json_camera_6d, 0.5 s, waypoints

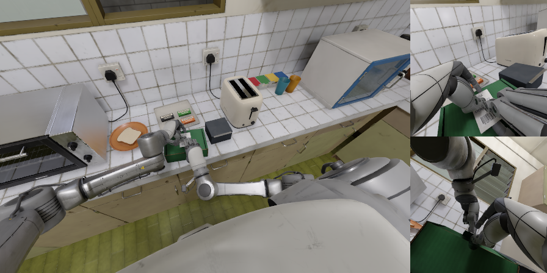R -91 36 711, -38 -41 83, -8 -88 -47, 10, tips 15 31 135, 17 65 136, 7 47 80, -11 44 71. L -103 -13 759, 41 31 86, 2 94 -35, 7, tips 16 -32 134, 17 -64 134, 7 -47 74, -11 -44 66. Base. Head -23 53. Camera 693, 0 -60 -80
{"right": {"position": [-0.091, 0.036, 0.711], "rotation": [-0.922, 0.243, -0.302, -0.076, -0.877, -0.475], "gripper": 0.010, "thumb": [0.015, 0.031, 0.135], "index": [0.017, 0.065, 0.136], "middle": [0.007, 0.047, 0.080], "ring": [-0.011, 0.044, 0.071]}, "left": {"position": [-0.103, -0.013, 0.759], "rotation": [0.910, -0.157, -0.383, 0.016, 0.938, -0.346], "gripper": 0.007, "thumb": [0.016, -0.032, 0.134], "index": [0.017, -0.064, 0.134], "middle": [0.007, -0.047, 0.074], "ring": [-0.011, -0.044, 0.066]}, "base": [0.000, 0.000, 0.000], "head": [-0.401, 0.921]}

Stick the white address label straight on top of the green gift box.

{"right": {"position": [-0.079, 0.081, 0.671], "rotation": [-0.920, 0.240, -0.311, -0.086, -0.896, -0.436], "gripper": 0.004, "thumb": [0.016, 0.036, 0.133], "index": [0.017, 0.065, 0.136], "middle": [0.007, 0.047, 0.080], "ring": [-0.011, 0.044, 0.071]}, "left": {"position": [-0.106, -0.012, 0.766], "rotation": [0.915, -0.159, -0.371, 0.026, 0.941, -0.338], "gripper": 0.001, "thumb": [0.016, -0.037, 0.133], "index": [0.017, -0.064, 0.134], "middle": [0.007, -0.047, 0.074], "ring": [-0.011, -0.044, 0.066]}, "base": [0.000, 0.000, 0.000], "head": [-0.400, 0.921]}
